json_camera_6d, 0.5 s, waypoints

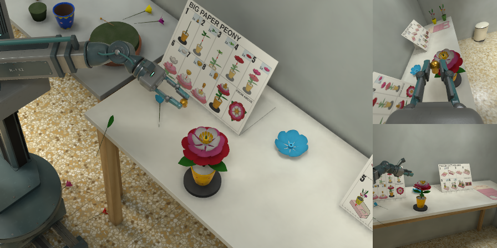R -16 -71 1830, 78 62 -9, -63 75 -22, 21. Base. Camera 1710, 3 -62 -79
{"arm": {"position": [-0.016, -0.071, 1.830], "rotation": [0.068, -0.227, -0.972, -0.626, 0.749, -0.219], "gripper": 0.021}, "base": [0.000, 0.000, 0.000]}

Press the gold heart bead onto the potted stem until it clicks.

{"arm": {"position": [0.050, 0.005, 1.808], "rotation": [0.172, -0.513, -0.841, -0.618, 0.608, -0.498], "gripper": 0.000}, "base": [0.000, 0.000, 0.000]}
